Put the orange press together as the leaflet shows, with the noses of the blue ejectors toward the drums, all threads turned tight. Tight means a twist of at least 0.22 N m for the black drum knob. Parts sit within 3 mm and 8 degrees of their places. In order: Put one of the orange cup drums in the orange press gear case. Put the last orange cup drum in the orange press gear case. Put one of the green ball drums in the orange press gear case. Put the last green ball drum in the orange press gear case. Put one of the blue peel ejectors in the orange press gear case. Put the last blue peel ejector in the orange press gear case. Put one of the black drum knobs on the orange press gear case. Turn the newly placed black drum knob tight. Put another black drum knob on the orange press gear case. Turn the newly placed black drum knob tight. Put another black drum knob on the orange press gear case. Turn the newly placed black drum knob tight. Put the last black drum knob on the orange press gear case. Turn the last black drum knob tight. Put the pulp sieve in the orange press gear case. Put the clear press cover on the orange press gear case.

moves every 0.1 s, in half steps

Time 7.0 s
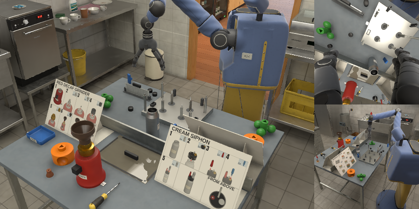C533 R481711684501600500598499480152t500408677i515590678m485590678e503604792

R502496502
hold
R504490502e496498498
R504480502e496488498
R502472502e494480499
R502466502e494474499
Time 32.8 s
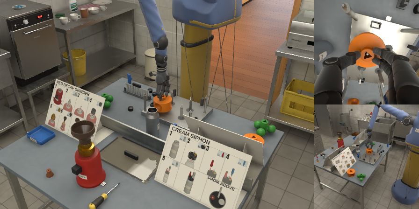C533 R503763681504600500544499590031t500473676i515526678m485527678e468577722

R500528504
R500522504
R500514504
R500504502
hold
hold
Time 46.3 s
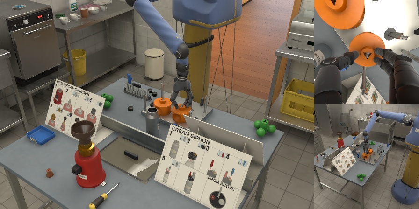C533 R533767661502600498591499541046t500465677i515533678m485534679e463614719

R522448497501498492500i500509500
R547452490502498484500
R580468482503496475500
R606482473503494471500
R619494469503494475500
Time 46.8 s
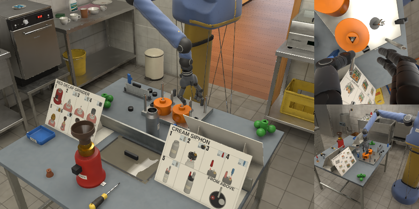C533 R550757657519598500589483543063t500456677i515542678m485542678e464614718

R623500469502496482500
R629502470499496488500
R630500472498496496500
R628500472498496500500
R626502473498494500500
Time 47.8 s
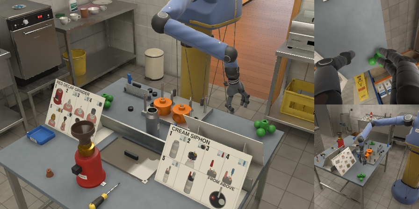C533 R615759640527596502583476551063t500456677i515542678m485542678e504646690

R626500473498494514500
R618502476496494519500
R604506479495496525500e658518457
R591512483495498525500e656500461
R577518485497498523500e647484468
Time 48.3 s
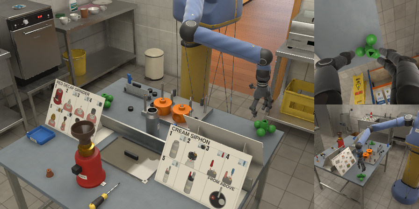C533 R649762633510599502583491555063t500456677i515542678m485543678e544653677

R549524490496498519500e616478478
R524524495495498513500e575486489
R504516500497500506500
R498506504
hold
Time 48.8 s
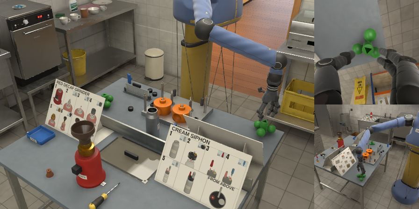C533 R656767631500600500583500556063t500456677i515542678m485543678e560650674

hold
R502500504t500501500m500499500
R503512506t500505500i500495500m500495500
R501526508
R501534506t500505500m500494500
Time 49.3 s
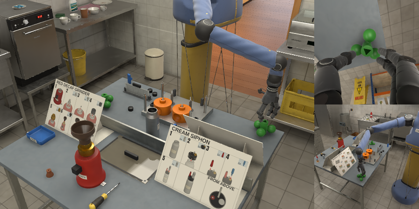C533 R656770631500600500583500556059t500459677i515540678m485540678e561652675

R500536504t500505500i500495500m500494500
R498530504t500505500i500495500m500494500
R498520504t500505500m500494500
R500508502t500505500i500495500m500494500
Rt500505500i500496500m500494500
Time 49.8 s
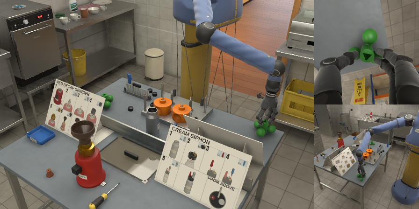C533 R656778631500600500583500556042t500467677i515533678m485531678e563655676

Rt500505500i500496500m500494500
Rt500505500i500496500m500494500
Rt500500499i500496501m500498500
Ri500496500m500499499
Ri500495500
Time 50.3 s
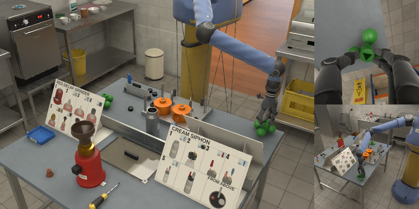C533 R656778631500600500583500556036t500469676i515527678m485527679e563655676

Rt500506499i500497499m500495498
Rt500515496i500492497m500489497
Rt500518495i500490496m500486496
Ri500489496
hold
R500492504t500516495i500489497
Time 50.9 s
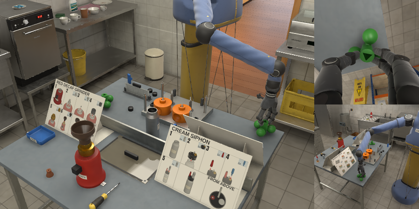C533 R656778631500600500583500556032t500471676i515526678m485525678e563655676

R498476504i500488496m500486496
R495454505500504498500t500517494
R476432515499512492500t500518494i500487496m500485496
R451418528499518488500t500520493i500485495m500483495
R430410535498524486500t500522492i500484495m500482494e374462511
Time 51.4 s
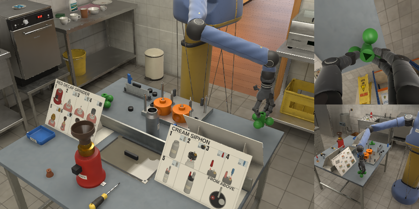C533 R649763635506600498588495547031t500471676i515526678m485525678e549650676

R420412540500526486500e367460520
R415416545501526488500e374460525
R415420547503526492500
R415420545505526495500
R413420545506526497500
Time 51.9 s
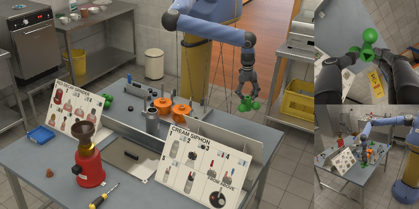C533 R626742646514599496596487524031t500472676i515526678m485525678e515639683

R411422547506526499500
R407430548506526499500
R401440550506526499500
R394452553506526499500
R394468555506526499500
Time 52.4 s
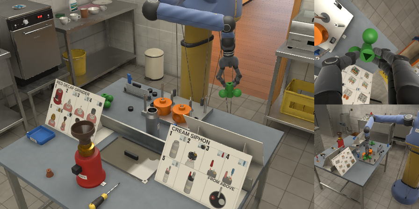C533 R599727658514599496599486500031t500472676i515526678m485525678e488628696

R390482556506526499500
R390496556506526499500
R388508556506526501500
R392516555507526505500
R396522555507526509500
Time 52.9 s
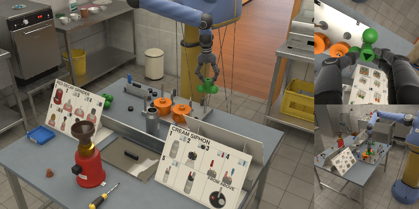C533 R572728671512599497597487477031t500472676i515526678m485525678e466616716

R402526552505526511500e454478552
R411528547505522511500e465484545
R428532537505520511500e481486526
R445534529503516510500
R470530518501510508500
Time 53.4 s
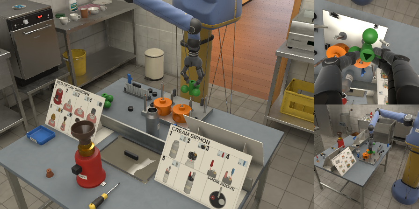C533 R549739682502600500590498457031t500472676i515526678m485525678e458611726

R489520507
R498510504500502502500
R500500504
hold
hold
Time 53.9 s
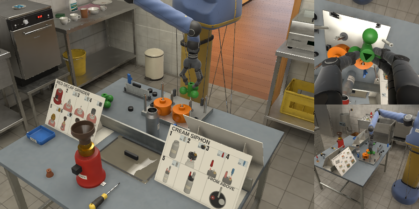C533 R548741682500600500590500456031t500472676i515526678m485525678e458611725

R500506504498498500500
R500516504
R502518504498500498500
R500518504498500498500
R501518506
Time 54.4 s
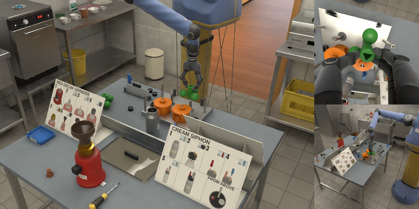C533 R548747682501600498590499456031t500472676i515526678m485525678e459612724

R500518504
R500518504
R500518504
R500522504
R500526502
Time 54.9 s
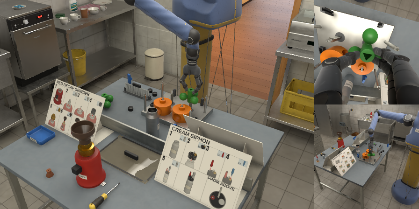C533 R548754683501600498590499457031t500472676i515526678m485525678e460613722

R500530502
R500532504
R500536504
R498536502
R500534502
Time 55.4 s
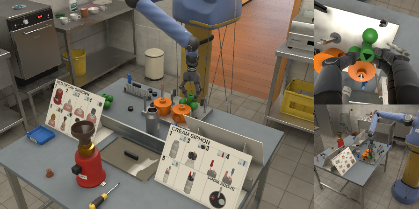C533 R548764682501600499590499457031t500472676i515526678m485525678e463617719

R500532504
R500526504
R500516502
R500506504
hold
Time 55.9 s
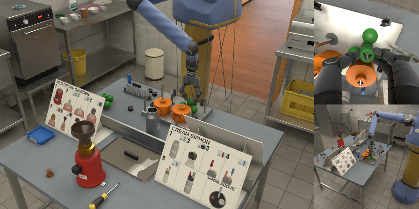C533 R548770683501600498590498456031t500472676i515526678m485525678e465619717

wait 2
Rt500511497i500492498m500491498
Rt500499500i500499500m500499500
Rt500498500i500501500m500501500
Rt500497500i500503500m500503500
R500496504t500497500i500504500m500504500
R500492502t500492500i500508500m500510500
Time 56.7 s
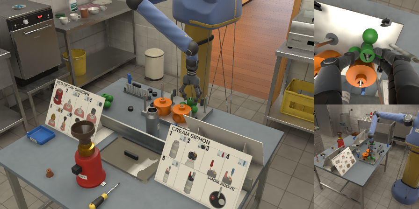C533 R548770683501600498590498456038t500468676i515529678m485529679e465619717

R500472502t500488500i500514500m500517499
R497454504i500511500m500513499
R479442507500504500500m500507500
R455442511500508500500m500501500
R422450520500512500500e450450567
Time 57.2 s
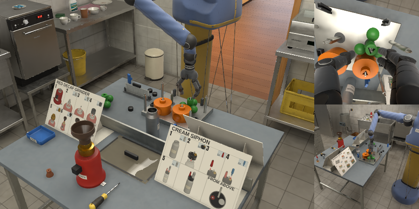C533 R545760683501600498589498455063t500457676i515542678m485543678e459612723

R394458525500516500500i500501500e444446583
R382466526502516500500
R379470529502516500500
R378472527500516500500
R378472527500516500500
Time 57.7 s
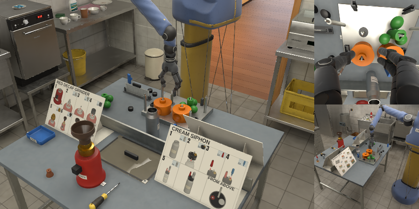C533 R512750690501600498581499441064t500456676i515542678m485543678e446595747

R377476529502516500500e473452578
R377478529500518500500e477458577
R376484527500518500500e482464569
R374490527500516500500e487470558
R376498527500516502500e488478550
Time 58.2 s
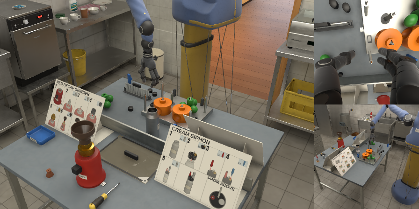C533 R481746696501600499572499430064t500456676i515542678m485543678e440583768

R376504527500516502500
R378512527500516500500
R378516527500516500500
R380520527500516502500e493512513
R380522527500516502500e493520507
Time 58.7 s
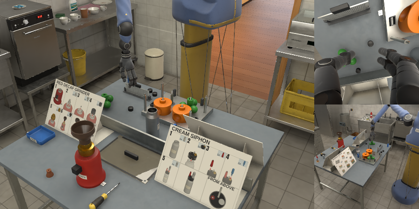C533 R444750703501600500559499419064t500456676i515542678m485543678e438580777

R378524527500518502500e492526503
R380526527500518502500
R388528524500516502500
R398530522500514502500
R420532518500512502500
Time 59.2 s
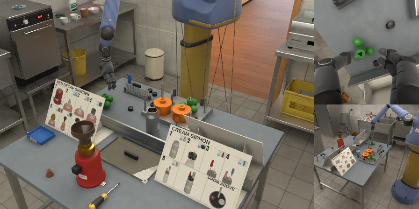C533 R412759710501600501546500411064t500456676i515542678m485543678e436586778

R441534513500510502500
R470532506498506502500
R490524503
R500512502
R504502502500500502500
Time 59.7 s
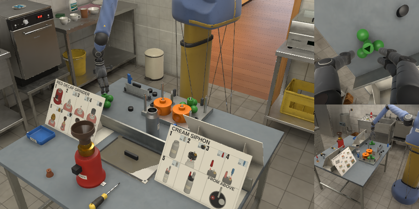C533 R402767711501600500542500409064t500456676i515542678m485543678e435593776

hold
hold
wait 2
R504498498
R506498497
hold
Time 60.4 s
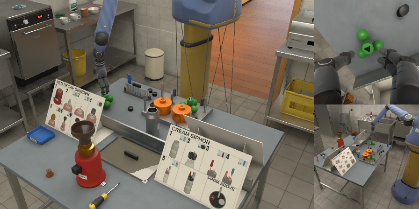C533 R403767711500600500542500409064t500456676i515542678m485543678e435593776

R504496500
hold
hold
R508514501t500505500i500495500m500495500
R512530501
R510538499i500495500m500495500
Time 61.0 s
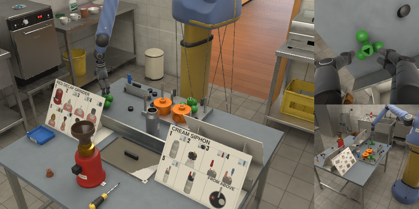C533 R404771711500600500542500409057t500460676i515539678m485540678e435595774

R504540502t500505500i500495500m500495500
R504534500i500495500m500495500
R504522502t500504500i500495500m500495500
R504508502t500504500i500495500m500495500
R502500502t500504500i500495500m500495500
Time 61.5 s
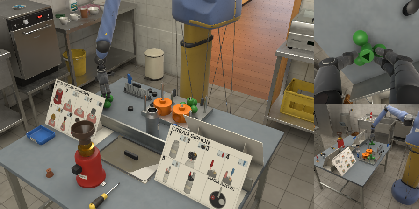C533 R404779711500600500542500409045t500465676i515533678m485533678e436601771

Rt500504500i500495500m500495500
Rt500504500i500495500m500495500
Rt500504500i500495500m500495500
Rt500499500i500495500m500495500
Rt500501500i500499500m500499500
Rt500509498i500494498m500494498
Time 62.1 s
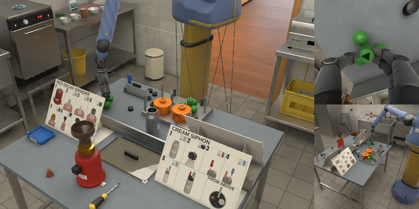C533 R404779711500600500542500409035t500469677i515526678m485527678e436601771

Rt500518494i500489496m500489496
Rt500523491i500484494m500483494
Rt500522492
Ri500483494m500483494
Ri500483495
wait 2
R502494504
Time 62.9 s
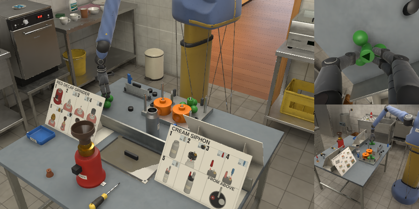C533 R404779711500600500542500409031t500472676i515525678m485526678e436601771

hold
hold
R504496500
hold
R504484500
R506460501
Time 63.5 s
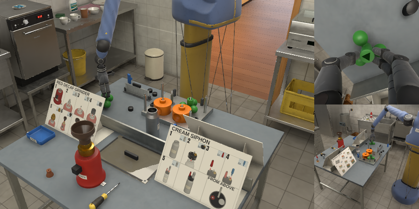C533 R404778711500600500542500409031t500472676i515525678m485526678e436600771

R522436499e498472518
R548418496
R572408495
R590406493
R600410490
